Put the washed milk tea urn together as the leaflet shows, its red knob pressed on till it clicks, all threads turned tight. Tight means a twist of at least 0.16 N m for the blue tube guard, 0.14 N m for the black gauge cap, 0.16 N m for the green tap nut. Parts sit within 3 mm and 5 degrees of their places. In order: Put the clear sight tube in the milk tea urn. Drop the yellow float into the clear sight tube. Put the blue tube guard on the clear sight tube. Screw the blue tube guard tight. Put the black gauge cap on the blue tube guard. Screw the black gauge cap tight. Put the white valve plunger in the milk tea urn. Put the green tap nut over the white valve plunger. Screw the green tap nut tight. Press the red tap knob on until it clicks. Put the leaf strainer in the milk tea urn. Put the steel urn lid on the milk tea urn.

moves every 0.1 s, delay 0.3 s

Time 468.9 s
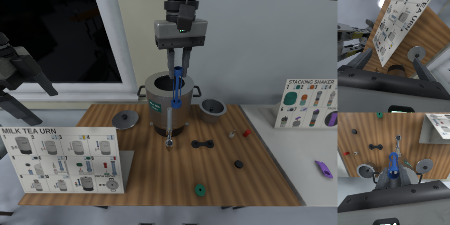C545 R504542329500600500404500473027e567495296 L419552307500600500466500594110e376513251 E500545

hold
hold
R501500500
R501503500
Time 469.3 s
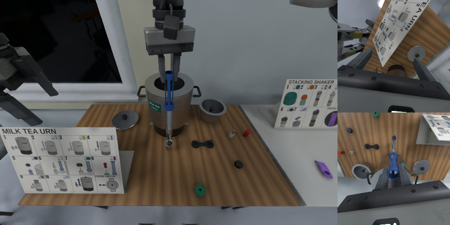C545 R502545329500600500404500473027e566496296 L419552307500600500466500594110e376514251 E500545

R501505499
R500505499
R500505500
R500505500
R500505500
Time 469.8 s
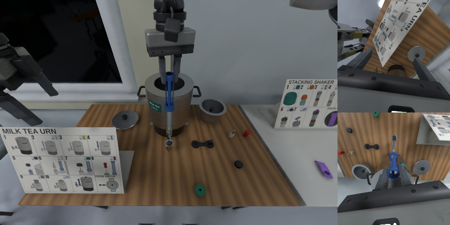C545 R502546329500600500404500473027e567496297 L419552307500600500466500594110e376514251 E500545

R500505500
R500505500
R500505500
R500503500499500504500
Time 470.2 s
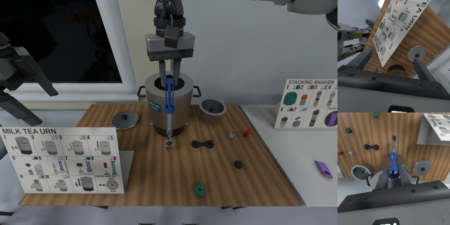C545 R502549329500600500404500473027e567497297 L419552307500600500466500594110e376514251 E500545

R499501499498500507500
R499500499499500505500
R499502500500499502500
R500503500
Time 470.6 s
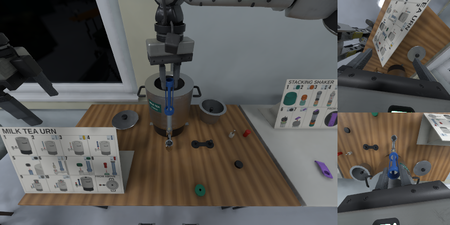C545 R502551329496600499404496473027e570499298 L419552307500600500466500594110e376514251 E500545

R500503500
R501503500501501497500
R501503500502500493500
R501501500501500494500
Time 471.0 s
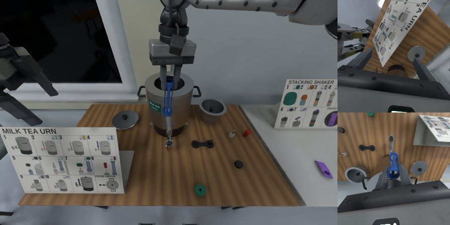C545 R502552328493600499404493473027e571500298 L419552307500600500466500594110e376514251 E500545

hold
hold
hold
R499506500
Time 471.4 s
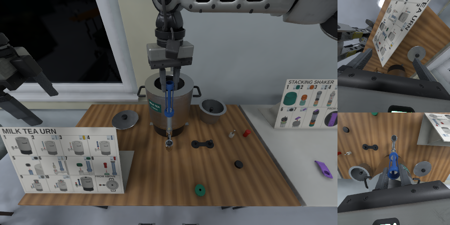C545 R502553329500600500404500473027e568499298 L419552307500600500466500594110e376514251 E500545

R499514500
R500520500
R501523500e501506502
R500524500
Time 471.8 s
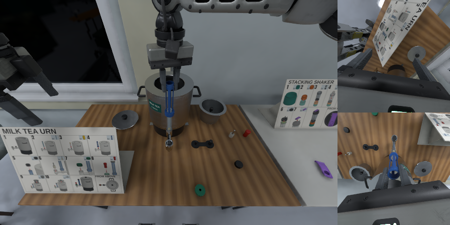C545 R502555329500600500404500473027e568501299 L419552307500600500466500594110e376514251 E500545

R500524500
R500523500
R500522500
R500519500
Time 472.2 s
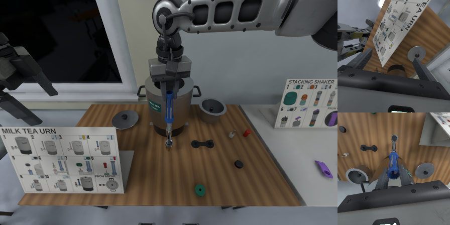C545 R502565329500600500404500473027e568504300 L419552307500600500466500594110e376513251 E500545

R500515499
R500511499
R500510500
R500508500
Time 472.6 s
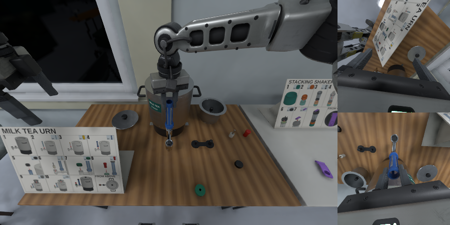C545 R502574329500600500404500473027e568508301 L419552307500600500466500594110e376513251 E500545

R500507500
R500505500
R500504500
hold
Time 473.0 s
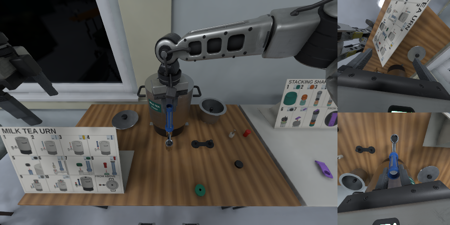C545 R502578329500600500404500473027e568510302 L419552307500600500466500594110e376513251 E500545

hold
R501502499500523500500
R501502499500546500500e497491498
R501502499500555500500
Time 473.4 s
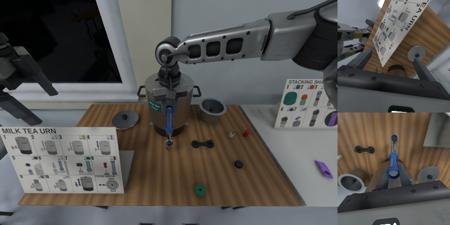C545 R502580329499600500404500473027e568511302 L419552307500600500466500594110e376513251 E500545

R501502499500555500500
R501502499500555499500
R501502499500556499500e494488496
R501501499500556499500
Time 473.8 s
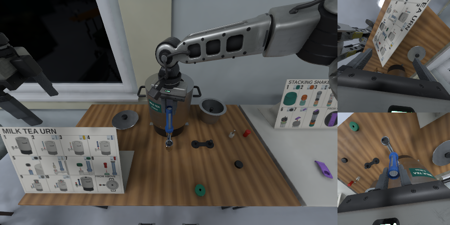C545 R502580329500600500407499536027e567508302 L419552307500600500466500594110e376514251 E500545

R501501499500556499500
R501501499500555499500
R500501499500555499500e493488495
R500501499500555499500
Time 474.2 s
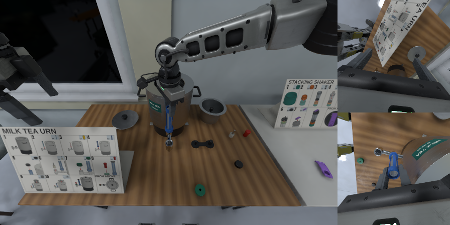C545 R502580329500600500474500597027e564502300 L419552307500600500466500594110e376514251 E500545

R500501499500555499500
R500501499500555500500e490487494
R500501499500555500500
R500501499500555499500
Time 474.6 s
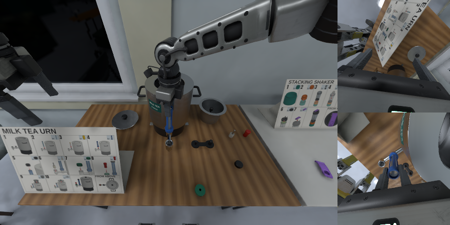C545 R502580329500600500554500584027e561498298 L419552307500600500466500594110e376514251 E500545

R500501500500555499500
R500501500500555499500e494495497
R500501500500555499500e500500500
R500501500500555499500e499500500
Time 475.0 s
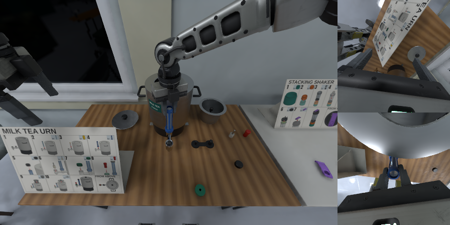C545 R502580328500600499598500517027e557493295 L419552307500600500466500594110e376514251 E500545

R500501500500555499500e498499499
R501501500500556499500e500501500
R501501500500556499500e499500500
R501501500500555499500e498498499
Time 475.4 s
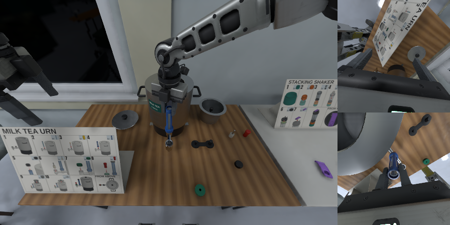C545 R502580329499600499579500439027e556492295 L419552307500600500466500594110e376514251 E500545

R501501500500551500500
R501501500500532500500
hold
R501501500500502499500
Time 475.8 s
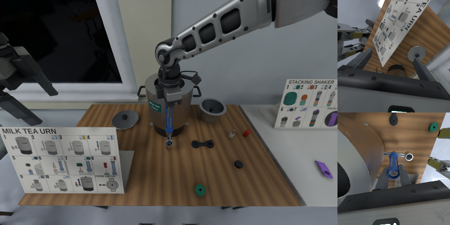C545 R502580329499600500510500401027e556491294 L419552307500600500466500594110e376514251 E500545

hold
hold
R500500500500500500500
hold
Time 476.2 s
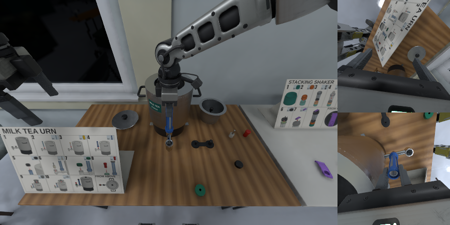C545 R502580329499600500499500400027e555490294 L419552307500600500466500594110e376514251 E500545

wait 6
R500499500500500500510
R500500500
hold
hold
hold
R500501500500484500500
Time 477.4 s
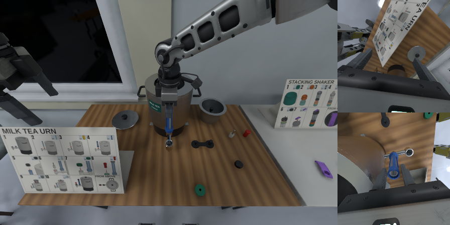C545 R502580329499600500499500400037e555490294 L419552307500600500466500594110e376514251 E500545

R500501499500460500500
R501501499500446500500
R501501499500443500500
R500500500500442499500
R500500501500442499500
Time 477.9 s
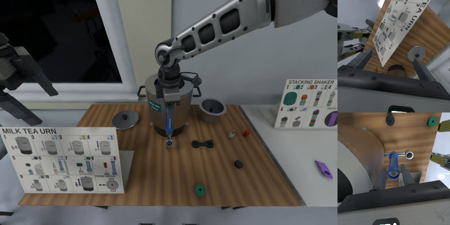C545 R502580328499600500527500404037e557492295 L419552307500600500466500594110e376514251 E500545

R500500500500442500500
R501500500499442500500
R501500500500442500500
R500500500500442500500e505509503
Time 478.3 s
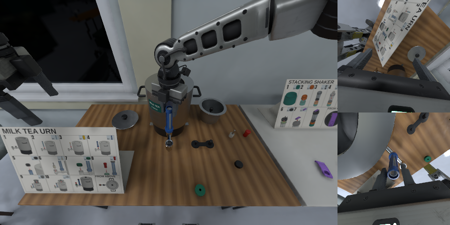C545 R502581328500600499591500459037e561499298 L419552307500600500466500594110e376514251 E500545

R500501500500442500500
R500501500499442500500
R500500500499442500500
R500500500500442500500e504507502
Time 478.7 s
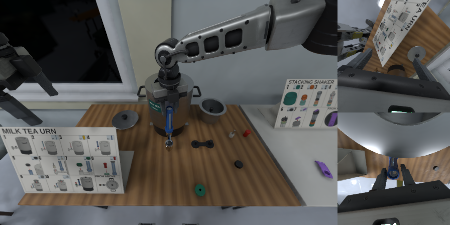C545 R502580328501600500585499553037e565505301 L419552307500600500466500594110e376514251 E500545

R500500500500442500500
R500500500500442500500
R500500501500442500500
R500500500499442500500
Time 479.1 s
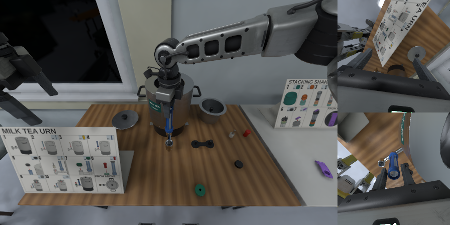C545 R502580328501600500513500599037e567509302 L419552307500600500466500594110e376513251 E500545

R500500500499442500500e502505501
R500501501500442500500
R500500501500442500500
R500500500500442500500
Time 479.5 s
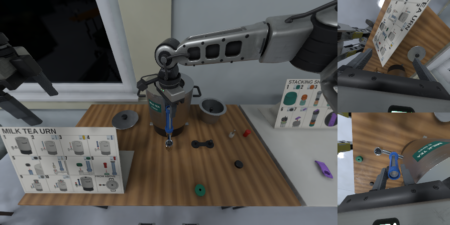C545 R502580328500600500433500574037e568513303 L419552307500600500466500594110e376514251 E500545

R499500500500453500500
R500500500500470500477
R500500500500485500500
hold
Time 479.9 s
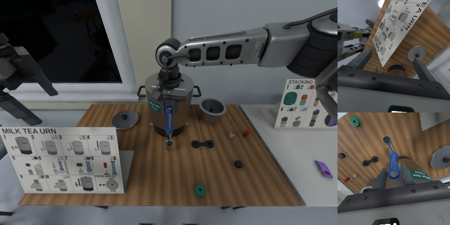C545 R502580329500600501400500507037e569515303 L419552307500600500466500594110e376513251 E500545

hold
hold
R500500500500514500500
R500500500500536500500
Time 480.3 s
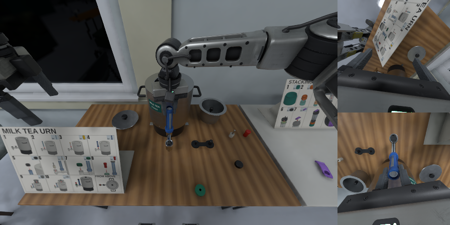C545 R502580329499600501403500478027e569516303 L419552307500600500466500594110e376513251 E500545

R501500500500550500500e496491499
R501500500500554500500
R501500500500555500500
R501500499500555500500
